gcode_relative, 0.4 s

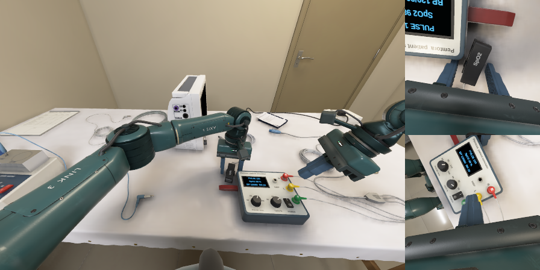R 378 -256 130, 11 46 -88, 97 -25 -1, 0. L 476 -84 16, -14 2 -99, 12 99 0, 50. Base. Camera 118 4 423, 82 4 -57, 5 -100 0

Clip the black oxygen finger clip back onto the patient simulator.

T2 G91 G1 X-0.2 Y0.3 Z-1.0 A0.0 B0.0 C0.0 S19.6
